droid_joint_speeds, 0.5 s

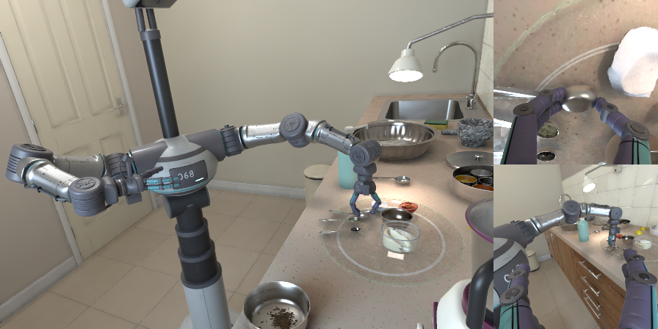R joints 143 54 35 107 28 -63 -12, 294 -95 232, -15 99 -7, 99 14 -4, 83, tips 0 -50 96, 8 49 97, -8 49 97. L joints 109 39 35 40 -46 -77 -141, 421 385 19, -1 -1 -100, 63 78 -1, 27, tips 0 23 96, 8 -14 97, -8 -17 97. Torso joints 289. Camera 1018 -223 509, -85 39 -36, 45 88 -12

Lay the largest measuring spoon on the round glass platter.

[0.00, 0.00, 0.00, 0.00, 0.00, 0.00, 0.00, 0.00, 0.000, 0.000, 0.000, 0.000, 0.000, 0.000, 0.000, 0.000, 0.000, -0.01, 0.00, 0.00, -0.01, 0.00, 0.00, 0.00, 0.66, 0.000, 0.018, 0.004, 0.000, -0.016, 0.004, 0.000, -0.012, 0.002, 0.000]
